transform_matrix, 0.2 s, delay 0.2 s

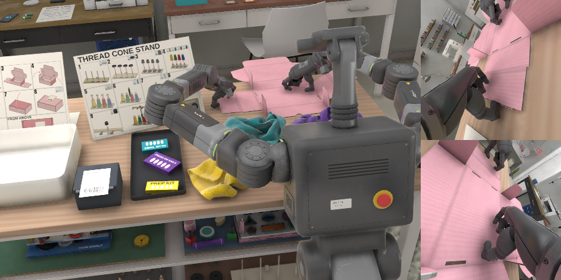R 741 -67 0, 18 -4 -98, 30 95 1, 30, tips 17 16 107, 16 78 108, 6 44 74, -10 40 66, -21 39 59. L 711 234 1, 29 9 -95, -65 75 -13, 30, tips 16 -16 107, 16 -78 108, 6 -44 74, -10 -40 66, -22 -39 60. Base. Camera -812 390 856, 83 -5 -56, -10 -99 -5
right matrix: -0.939 0.296 0.176 0.741 0.294 0.955 -0.040 -0.067 -0.180 0.014 -0.984 0.000; gripper: 0.030; thumb: 0.017 0.016 0.107; index: 0.016 0.078 0.108; middle: 0.006 0.044 0.074; ring: -0.010 0.040 0.066; little: -0.021 0.039 0.059
left matrix: -0.702 -0.651 0.290 0.711 -0.657 0.748 0.090 0.234 -0.275 -0.127 -0.953 0.001; gripper: 0.030; thumb: 0.016 -0.016 0.107; index: 0.016 -0.078 0.108; middle: 0.006 -0.044 0.074; ring: -0.010 -0.040 0.066; little: -0.022 -0.039 0.060
base: 0.000 0.000 0.000

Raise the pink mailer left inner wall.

right matrix: -0.940 0.296 0.168 0.740 0.291 0.955 -0.053 -0.068 -0.176 -0.001 -0.984 -0.009; gripper: 0.031; thumb: 0.018 0.016 0.107; index: 0.016 0.081 0.110; middle: 0.006 0.044 0.075
left matrix: -0.702 -0.651 0.289 0.712 -0.657 0.749 0.089 0.230 -0.275 -0.128 -0.953 0.003; gripper: 0.029; thumb: 0.016 -0.016 0.106; middle: 0.006 -0.044 0.075; ring: -0.010 -0.041 0.066
